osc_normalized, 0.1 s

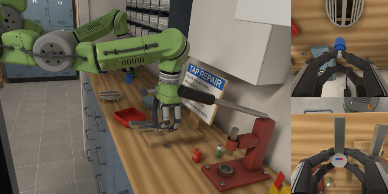R 560 -224 122, 0 0 -100, -19 98 0, 16, tips 20 -16 144, 18 16 144, -18 17 144, -18 -19 145. L 508 277 159, 29 2 -96, -6 100 0, 4, tips 18 10 146, 18 -10 146, -18 -5 145, -18 5 145. Base. Camera 379 -820 477, 17 90 -39, 98 -16 6

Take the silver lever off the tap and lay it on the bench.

[-0.018, -0.068, -0.107, 0.000, 0.000, 0.000, 0.97, 0.000, 0.000, 0.000, 0.006, 0.002, 0.001, 0.006, 0.001, 0.009, 0.006, 0.001, -0.006, 0.000, 0.000, 0.000, 0.000, 0.000, 0.000, 1.00, 0.000, 0.000, 0.000, 0.000, 0.000, 0.000, 0.000, 0.000, 0.000, 0.000, 0.000, 0.000, 0.000, 0.000, 0.000]
